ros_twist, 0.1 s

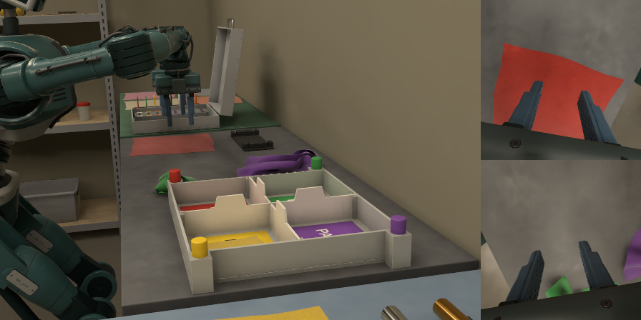R 429 -92 129, 1 1 -100, 100 1 1, 44. L 426 97 125, -1 0 -100, -100 0 1, 44. Base. Camera 307 -1561 401, 18 95 -25, 98 -19 -4

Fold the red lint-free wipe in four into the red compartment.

right_twist: {linear: {x: 0.000, y: 0.000, z: 0.000}, angular: {x: 0.00, y: 0.00, z: 0.00}}
right_gripper: {position: 0.044}
left_twist: {linear: {x: 0.000, y: 0.000, z: 0.000}, angular: {x: 0.00, y: 0.00, z: 0.00}}
left_gripper: {position: 0.044}
cmd_vel: {linear: {x: -0.005, y: 0.161}, angular: {z: -0.01}}
